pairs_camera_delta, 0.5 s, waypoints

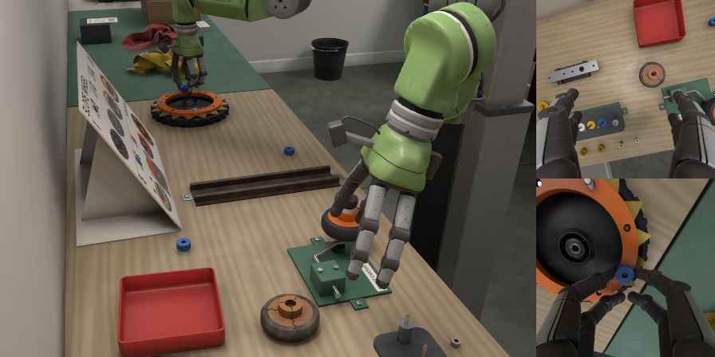R -227 -272 1669, -1 88 48, -68 -36 64, 26, tips 18 -22 147, 18 20 147, -18 10 143, -18 -9 143. L 112 76 714, -32 87 38, -2 -41 91, 126, tips 18 74 147, 18 -74 147, -18 -74 147, -18 74 147. Base. Camera 1438, 1 -88 -48

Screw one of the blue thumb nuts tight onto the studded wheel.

R: position x=-6 y=-2 z=+3 rotation rx=+0.3 ry=-18.0 rz=-9.9 grip=+5 thumb thumb_x=+0 thumb_y=-2 thumb_z=-1 index index_x=+0 index_y=+4 index_z=-1 middle middle_x=+0 middle_y=+12 middle_z=+3 ring ring_x=+0 ring_y=-15 ring_z=+3 | L: position x=+0 y=+0 z=+0 rotation rx=+0.1 ry=+0.0 rz=+0.0 | base forward=+0 left=+0 turn_left=+0.0
